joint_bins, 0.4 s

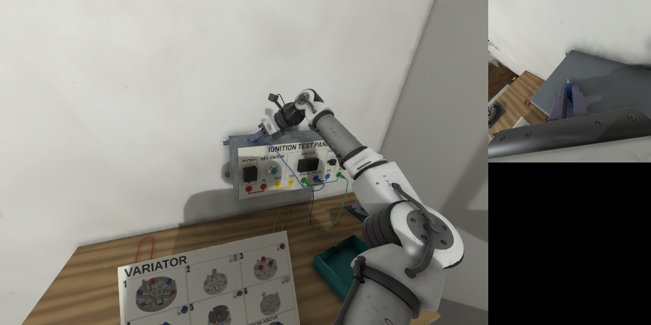R joints 60 109 -67 69 -47 73 -34, 857 -83 465, 50 65 -58, 79 -61 0, 11. Torso joints 667. Base. Camera 262 -6 633, 91 -6 -41, -7 -100 0

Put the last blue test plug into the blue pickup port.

131 133 132 127 130 131 131 0 128 128 128 128
